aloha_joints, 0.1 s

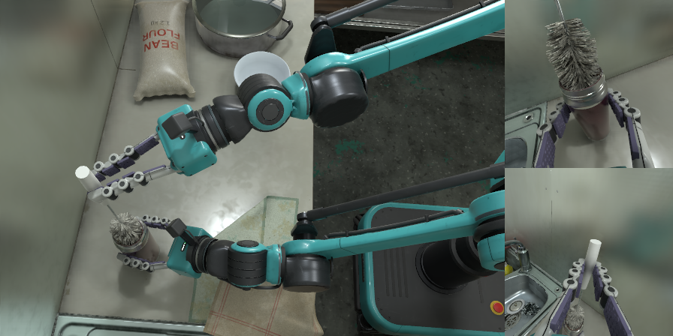R joints -18 58 108 35 17 144, 929 154 392, 86 45 -24, 47 -88 0, 16. L joints 3 77 134 31 29 145, 939 159 111, 88 -21 -42, -23 -97 0, 65. Torso joints 226. Camera 725 373 955, -1 -42 -91, -100 -7 4
[0.050, 1.350, 2.337, 0.543, 0.512, 2.537, 0.56, -0.310, 1.007, 1.892, 0.610, 0.298, 2.508, 0.14, 0.226]

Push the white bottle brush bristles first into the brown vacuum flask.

[0.050, 1.350, 2.336, 0.543, 0.512, 2.538, 0.47, -0.309, 1.060, 1.972, 0.600, 0.305, 2.520, 0.00, 0.226]
